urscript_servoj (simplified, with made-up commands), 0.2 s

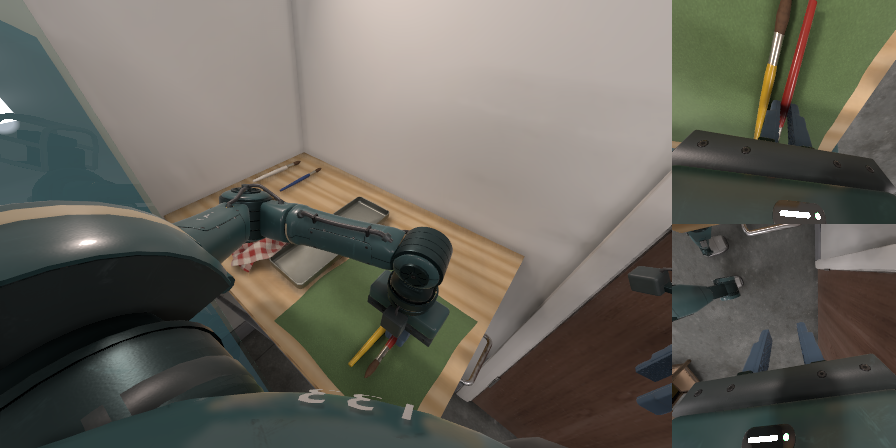R joints 71 46 -67 111 80 -103 -28, 427 -196 936, 0 -1 -100, 100 -2 0, 36. L joints 58 35 -75 123 66 -100 78, 332 101 849, -1 0 -100, -7 -100 0, 12. Torso joints 374. Base. Head 38 42. Camera 95 52 1309, 59 46 -67, 62 -79 0
right: servoj([1.2315, 0.8093, -1.1674, 1.9360, 1.4014, -1.7991, -0.4929])
right: rq_move(171)
left: servoj([1.0136, 0.6176, -1.3142, 2.1518, 1.1548, -1.7419, 1.3695])
left: rq_move(227)
set_torso([0.374])
set_base([0.000, 0.000, 0.0000])
set_head([0.6639, 0.7313])

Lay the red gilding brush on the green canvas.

left: servoj([1.0103, 0.6224, -1.3174, 2.1482, 1.1496, -1.7350, 1.3536])
left: rq_move(233)
set_base([0.000, 0.000, -0.0006])
